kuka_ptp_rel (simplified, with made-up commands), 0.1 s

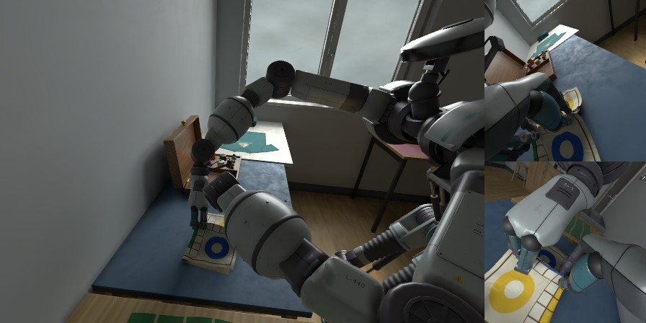R joints 130 10 -133 75 -17 34 106, 776 127 847, -1 2 -100, -3 100 2, 1, tips 22 42 154, 31 63 155, 6 63 155. L joints 91 50 -73 102 98 -61 -46, 670 120 847, -1 -1 -100, -2 100 -1, 0, tips 21 -43 154, 30 -63 155, 5 -64 155. Torso joints 427. Base. Camera 626 728 1401, 4 -90 -44, -99 -8 7

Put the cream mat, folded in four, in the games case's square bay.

R: PTP_REL {A1 0.78, A2 1.29, A3 2.18, A4 0.47, A5 -3.34, A6 1.77, A7 2.91}
R: GRIP(0.0)
L: PTP_REL {A1 1.72, A2 -0.29, A3 0.42, A4 0.40, A5 0.34, A6 -1.45, A7 1.42}
SET_torso({t1 -2.2})
